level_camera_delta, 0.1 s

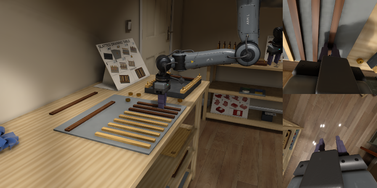R 857 325 1601, 9 94 34, 96 -18 22, 40. L 103 446 1132, 0 100 0, 42 0 91, 16. Base. Camera 469, 0 32 95, 100 0 0

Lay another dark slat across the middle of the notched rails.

L500498500500500500496
